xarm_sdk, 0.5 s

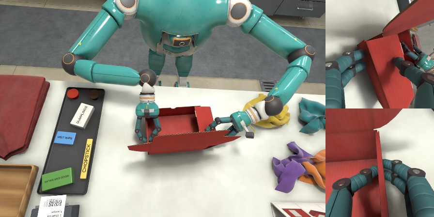R 602 -117 41, 82 6 -57, 8 -100 2, 0, tips 0 -9 143, 12 9 145, -12 9 146. L 582 135 70, 33 -81 -48, -29 -57 77, 50, tips 0 34 145, 12 -33 147, -12 -33 147. Base. Camera 807 -104 742, -44 6 -90, -2 100 7
right.set_servo_cartesian([602.1, -117.1, 40.8, 178.4, -55.2, 5.8])
right.set_gripper_position(3)
right.move_thumb(0.0, -8.6, 142.8)
right.move_index(11.5, 9.0, 145.4)
right.move_middle(-11.5, 9.0, 145.7)
left.set_servo_cartesian([582.4, 134.5, 70.2, 121.9, -25.3, 7.4])
left.set_gripper_position(337)
left.move_thumb(0.0, 34.1, 145.4)
left.move_index(11.5, -33.1, 146.9)
left.move_middle(-11.5, -32.9, 146.6)
base.move(0.0, 0.0, 0.0)

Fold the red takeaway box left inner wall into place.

right.set_servo_cartesian([602.9, -119.4, 30.1, 178.3, -56.8, 5.9])
right.move_thumb(0.0, 8.9, 132.8)
right.move_index(11.5, -8.2, 136.7)
right.move_middle(-11.5, -9.1, 136.9)
left.set_servo_cartesian([578.4, 105.4, 69.7, 132.9, -41.3, 6.5])
left.set_gripper_position(335)
left.move_thumb(0.0, 34.0, 145.4)
left.move_index(11.5, -32.6, 146.8)
left.move_middle(-11.5, -32.9, 146.5)
base.move(0.0, -0.1, 0.0)
